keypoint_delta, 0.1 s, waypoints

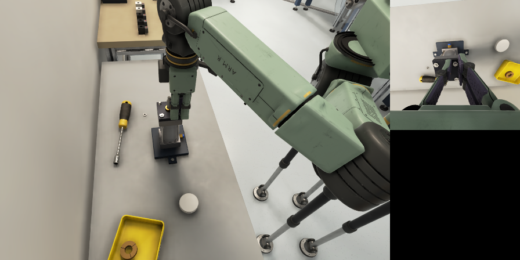R -5 421 398, -1 100 1, 13 1 -99, 14. Base. Camera 584, 6 78 62, 100 -8 0

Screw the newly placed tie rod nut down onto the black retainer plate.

R500500499489499502511499499 B500500500
